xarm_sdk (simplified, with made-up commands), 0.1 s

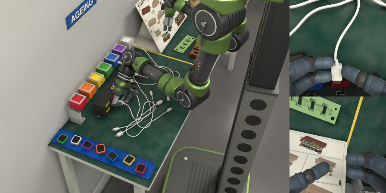R 356 -386 157, 8 1 -100, -15 99 0, 22, tips 0 -20 130, 12 19 131, -12 19 130. L 456 81 31, 4 2 -100, 35 94 3, 11, tips 0 13 129, 12 -14 130, -12 -15 130. Base. Camera 36 1174 1292, 19 -67 -72, -96 -27 0
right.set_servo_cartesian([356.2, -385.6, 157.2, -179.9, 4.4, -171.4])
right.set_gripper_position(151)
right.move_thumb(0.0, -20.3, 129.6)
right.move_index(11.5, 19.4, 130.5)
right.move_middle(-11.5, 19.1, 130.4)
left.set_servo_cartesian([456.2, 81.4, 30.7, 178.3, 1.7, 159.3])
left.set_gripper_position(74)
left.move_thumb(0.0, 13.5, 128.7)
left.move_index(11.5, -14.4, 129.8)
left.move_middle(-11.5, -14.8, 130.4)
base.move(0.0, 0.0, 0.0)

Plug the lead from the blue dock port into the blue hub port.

right.set_servo_cartesian([356.7, -385.6, 157.0, -180.0, 4.4, -171.4])
right.move_thumb(0.0, -21.0, 129.0)
right.move_index(11.5, 19.6, 131.2)
left.set_servo_cartesian([446.4, 43.7, 34.9, 178.9, 0.7, 164.3])
left.set_gripper_position(0)
left.move_thumb(0.0, 10.7, 127.7)
left.move_index(11.5, -13.3, 128.9)
left.move_middle(-11.5, -11.6, 128.9)
base.move(0.1, 0.0, 0.0)
